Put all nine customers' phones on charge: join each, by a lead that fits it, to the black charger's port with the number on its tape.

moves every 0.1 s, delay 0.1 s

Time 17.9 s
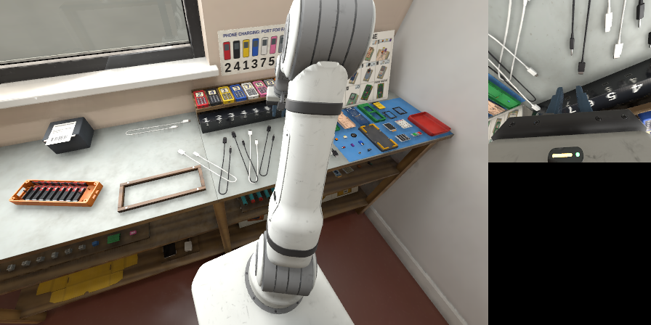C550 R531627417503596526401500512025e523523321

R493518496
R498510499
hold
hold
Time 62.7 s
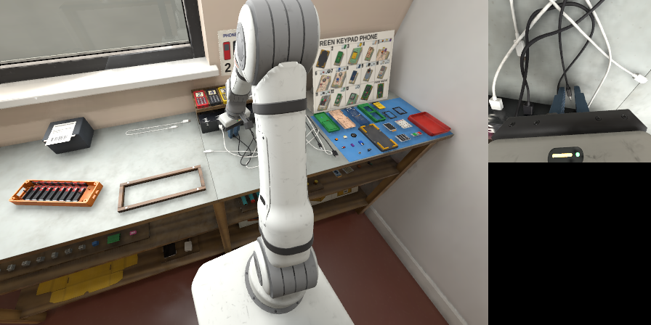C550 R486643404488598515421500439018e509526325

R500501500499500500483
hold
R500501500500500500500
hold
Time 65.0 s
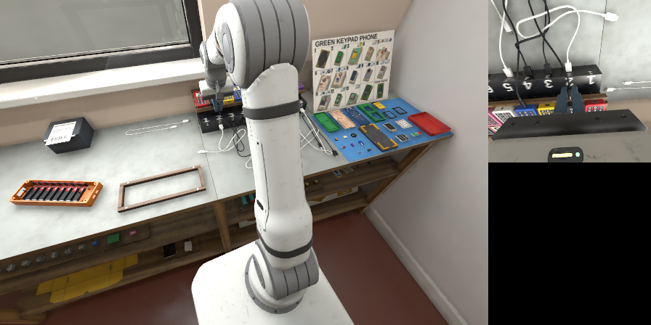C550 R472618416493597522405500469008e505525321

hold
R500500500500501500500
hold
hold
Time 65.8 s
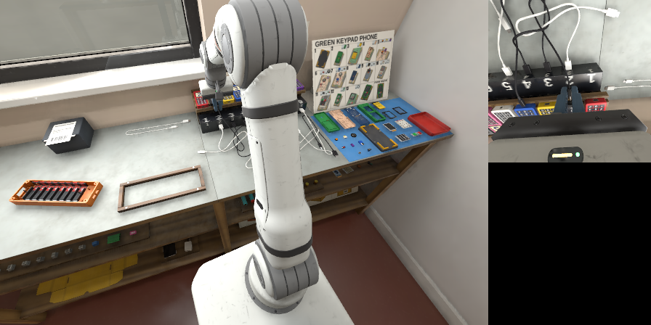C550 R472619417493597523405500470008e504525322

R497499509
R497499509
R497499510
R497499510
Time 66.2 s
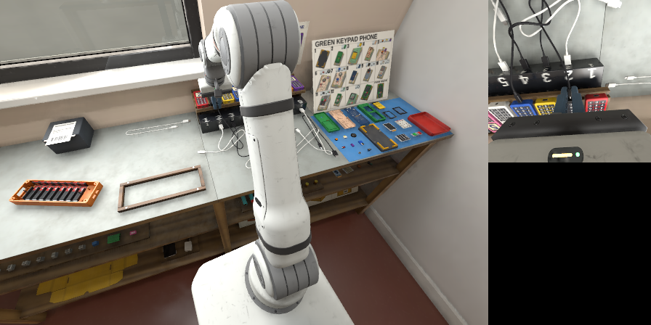C550 R470619421493597522405500470008e503527325

R498500509
R499500506
R499499506502500501500
hold
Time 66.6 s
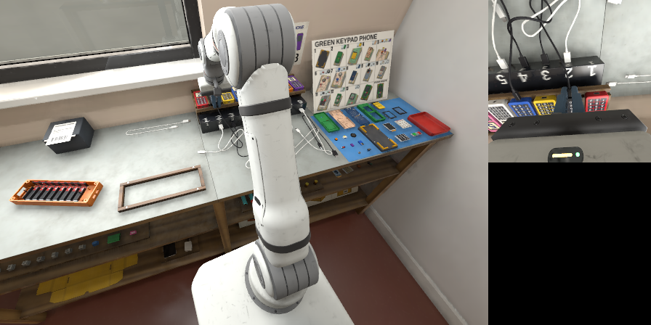C550 R470619422494598521405500470008e502528327

hold
R499500502
R500500499
R501500498
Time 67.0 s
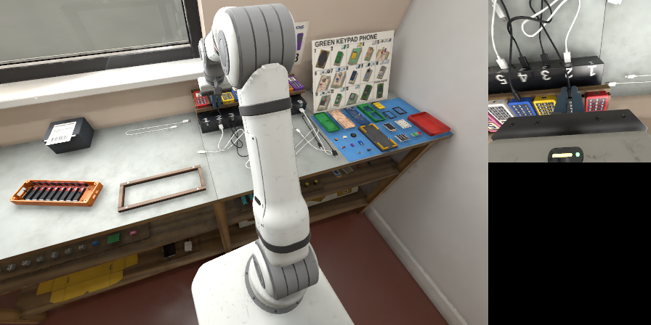C550 R470619422493597521405500470008e503528327

hold
hold
hold
R500500499500500500514
R500500499500500500510
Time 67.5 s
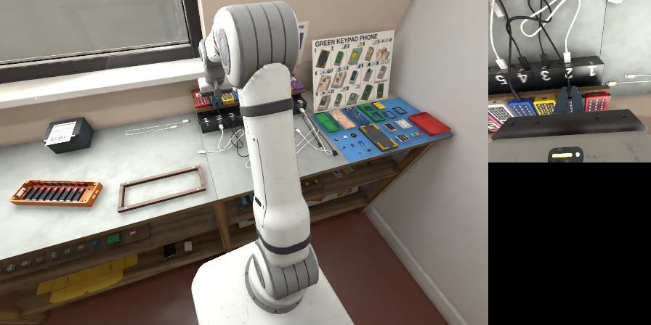C550 R470619421493597523405500470008e503527325

hold
R500499500
R502492498
R505479493
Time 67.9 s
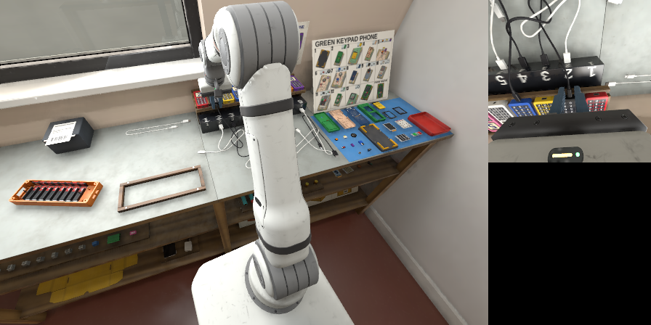C550 R470619421493597523405500470018e503527325

R514472483
R526477469
R537486462
R543493462
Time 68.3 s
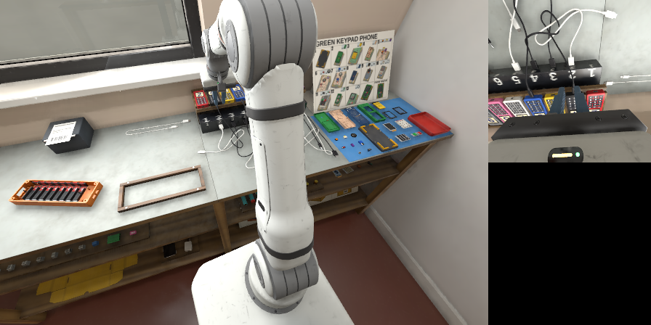C550 R476610415493597523405500470018e507522317

R548500469
R552507475
R552514480498499499500
R550521484497497499500
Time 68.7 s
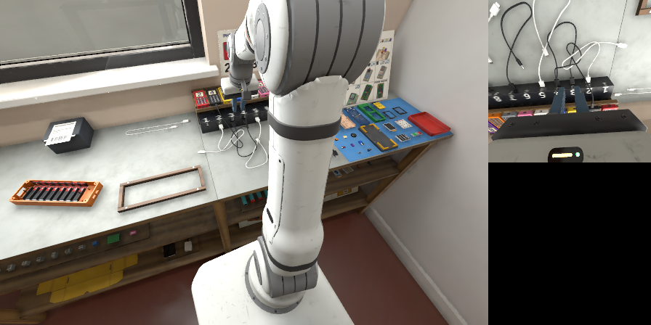C550 R495609402492597523405500470018e515517303

R539532489496493498500
R524543493494488497500
R510545497493487496500
R503538499495491497500
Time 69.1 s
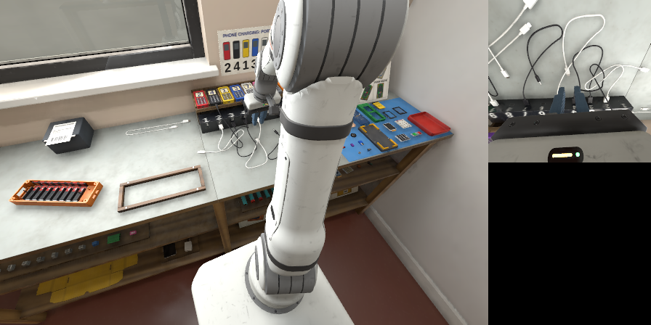C550 R511622397492598517408500460018e519517305

R501524499
R500511499
R500503500500500500500
hold
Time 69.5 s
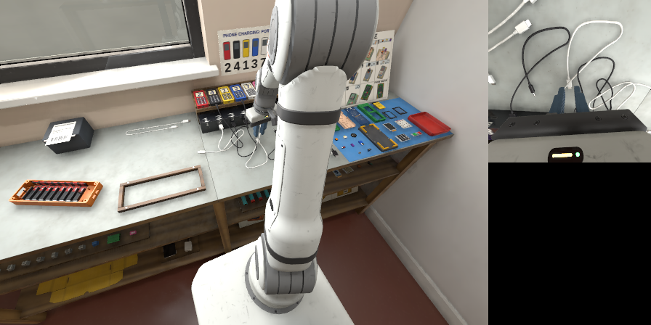C550 R512633396493599513412500453018e519520313

hold
hold
R507501491500499500500
R513504484
R513510484500499500500
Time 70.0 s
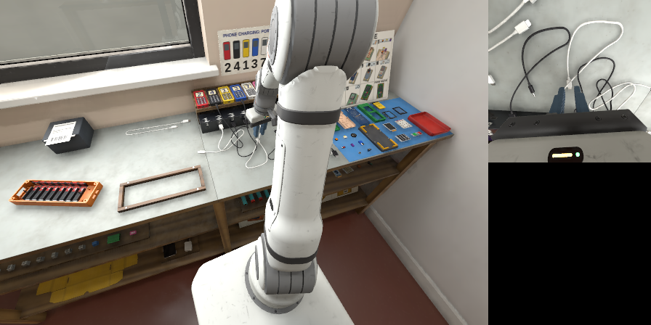C550 R513633395493599512412500453018e519520312

R508516490
R504519495
R502517498
R499513501
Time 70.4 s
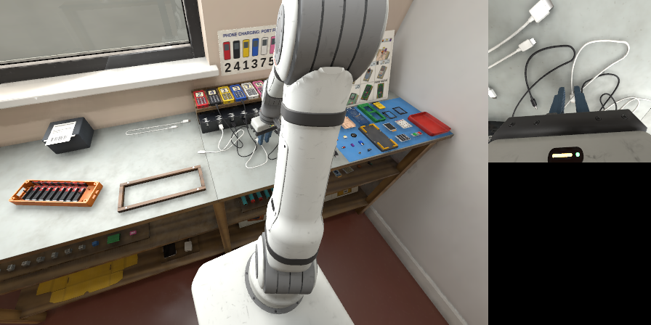C550 R517639390493599512412500452018e520519312

R497507503
R495502505
R493501507
R491501510
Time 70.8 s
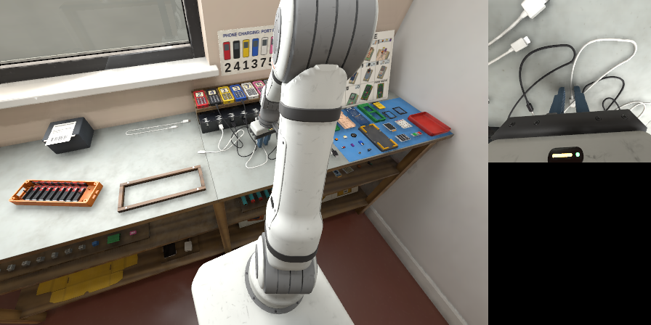C550 R516643391493599512412500452018e520521315

R492500511
R494499511
R495501509
R497501505
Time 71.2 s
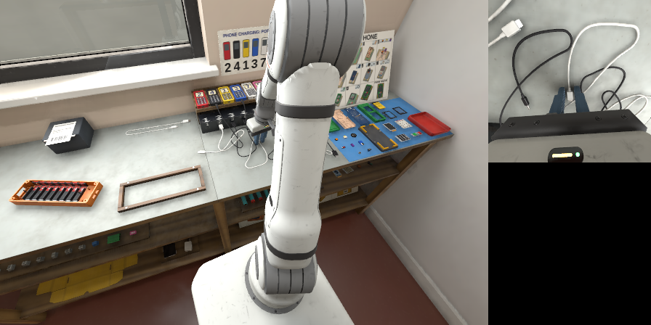C550 R513643395494599512412500452018e519522318

R499501501
R500501500
R500501500500500500482
hold
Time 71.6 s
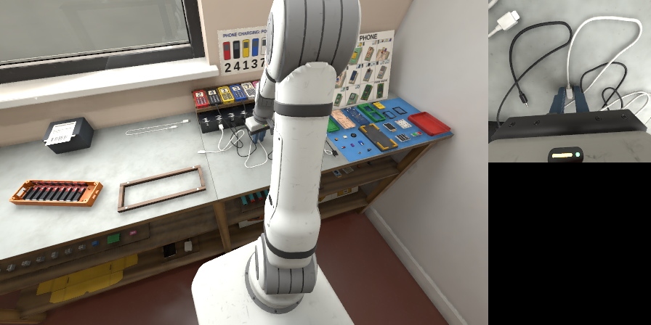C550 R512643397493599512412500452018e518523319

hold
hold
hold
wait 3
R510498495
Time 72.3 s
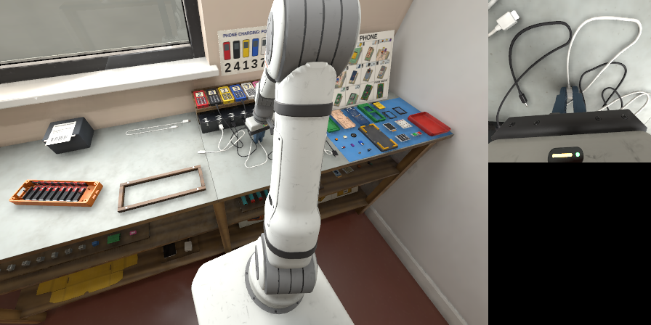C550 R512643397493599512412500452011e518523320

R519492492500501500500
R525478497500505500500
R525466507500509500500
R523459516500512500500
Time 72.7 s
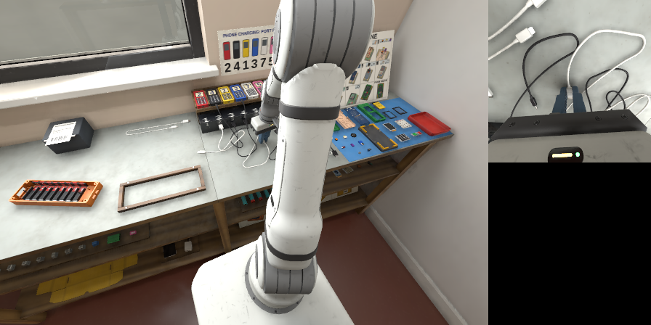C550 R518639395493599512411500454011e521521316

R520458523500511500500
R513463533501508500500
R506471542502505500500
R501478549503503500500
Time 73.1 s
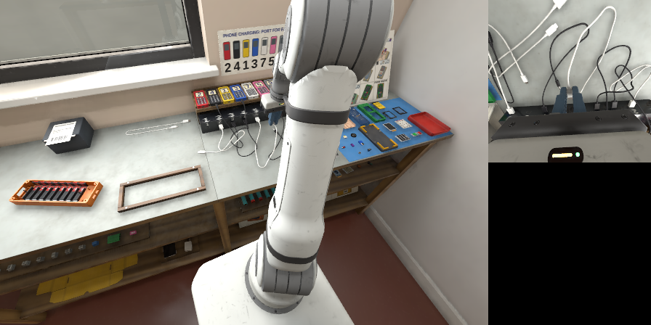C550 R526623405495599514405500467011e523520314

R498483550503501501500
R495491547
R493500541
R493507531502500500500
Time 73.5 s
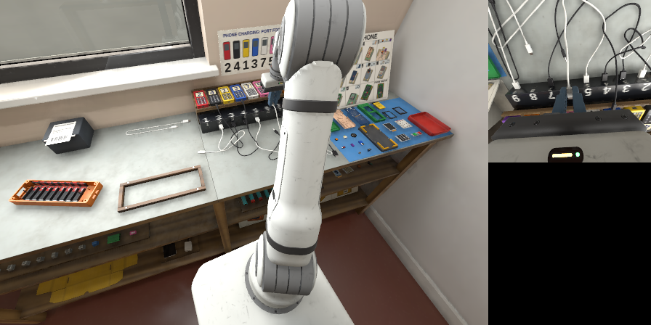C550 R525616424494598517405500470011e523526326

R495509521
R497506511501500500500
hold
hold
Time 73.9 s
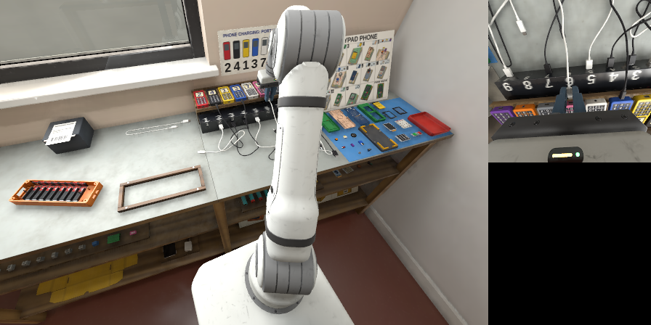C550 R523619434494598518405500470011e522531334

hold
hold
R499500504
R498500508
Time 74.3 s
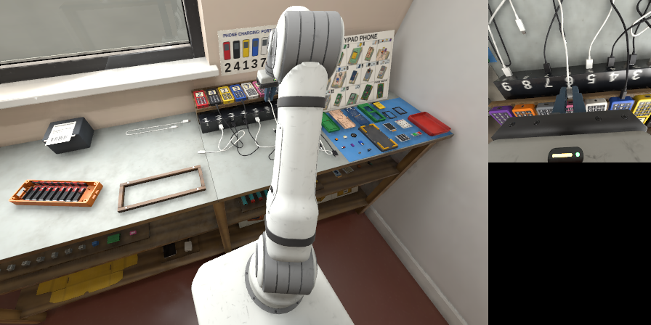C550 R523619434494598518405500470011e522531334

R497501510
R497500509
R497499509
R497499510
